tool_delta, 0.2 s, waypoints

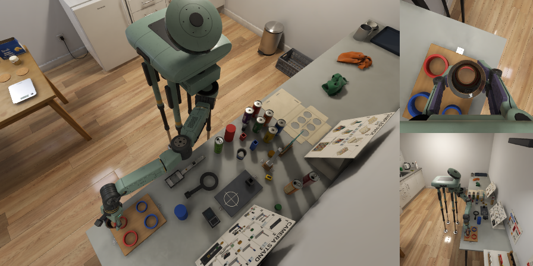R -432 1069 108, -21 91 -37, -87 0 50, 51. Base. Camera 1167, -1 87 50, 100 1 0

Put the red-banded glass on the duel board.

R500500499500500500494 B500500500
